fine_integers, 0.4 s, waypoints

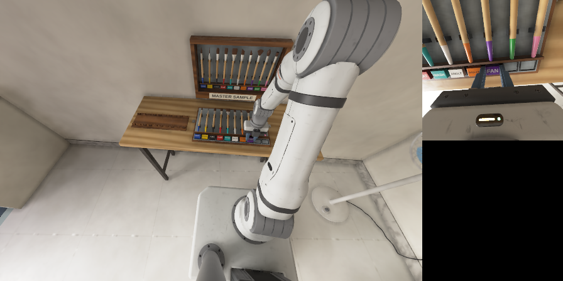R 447 -27 22, 0 0 -100, -1 -100 0, 31. Base. Camera -6 156 655, 55 4 -83, 8 -100 0
44657,-2727,2154,-31402,142,32,3072,0,0,0

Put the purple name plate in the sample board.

44666,-2725,2035,-31412,147,26,4572,10,0,1
